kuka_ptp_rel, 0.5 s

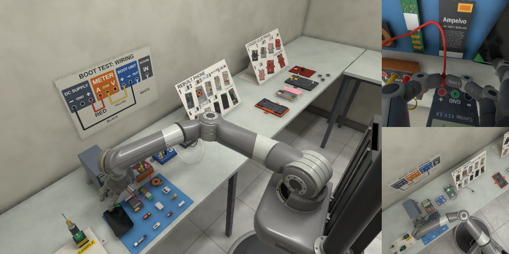R joints 17 91 95 85 110 -121 -150, 706 221 870, 30 -19 -94, 23 97 -12, 3, tips 0 -17 159, 30 95 176, 0 9 162, -30 93 176. Torso joints 716. Base. Camera 84 592 1721, 43 -64 -63, -85 -52 -6

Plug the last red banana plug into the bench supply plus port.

PTP_REL {A1 -0.21, A2 0.04, A3 0.20, A4 -1.11, A5 -0.34, A6 0.24, A7 -1.07}
GRIP(0.0)
